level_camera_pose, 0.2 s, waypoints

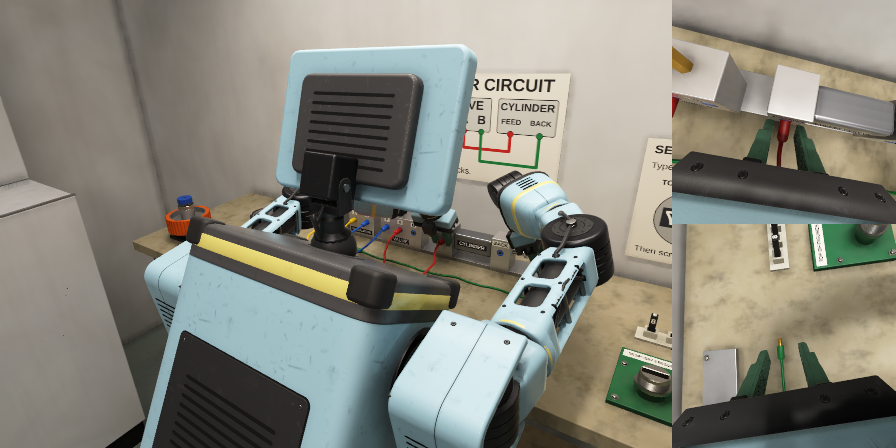R 442 550 916, 39 89 -25, -51 -1 -86, 40. L 259 577 1168, 30 87 38, 79 0 -62, 30. Base. Camera 647, -3 40 92, 100 7 0
R611638479539589475449499414040 L565644542530587538579500438030 B500500500

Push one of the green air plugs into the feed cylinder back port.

R615648483540587469439499421040 L565644542530587539579500439030
